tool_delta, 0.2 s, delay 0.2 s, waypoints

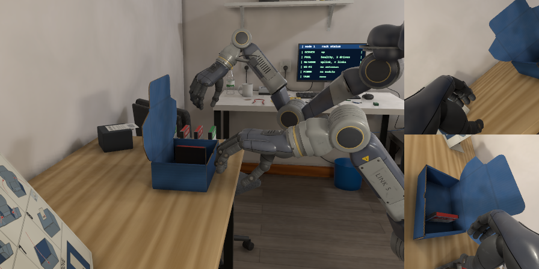R 12 245 1231, -17 96 20, -77 -1 -64, 38, tips 15 20 125, 21 73 125, 4 73 126, -12 74 121, -27 75 109. L 64 286 719, -50 85 18, 79 53 -29, 38, tips 15 -20 125, 21 -73 125, 4 -73 125, -12 -74 122, -27 -76 109. Base. Camera 1238, 0 27 96, 100 1 0

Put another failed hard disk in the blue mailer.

R429457550515500556499t500500500i500500500l500500500 L500500500500500500501t500500500i500500500m500500500r500499500l500500500 B500500500
